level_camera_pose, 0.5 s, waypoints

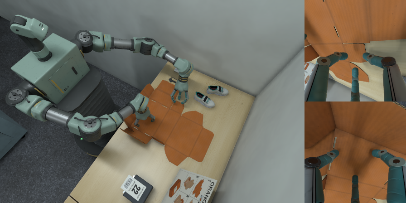R -96 1073 439, 0 100 1, 65 0 76, 91, tips 0 -53 147, 47 27 147, -46 27 147. L 135 1063 565, -12 88 -46, 19 47 86, 44, tips 0 30 147, 26 -15 146, -26 -15 146. Base. Camera 1111, -3 88 47, 100 4 0
R476768360500600501565500576091t500500500i500500500m500500500 L534766391488588454519547586044t500500500i500500500m500500500 B500500500

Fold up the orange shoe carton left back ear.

R476774360500600501565499576091t500501500 L535767391489587451520550584044i501500500
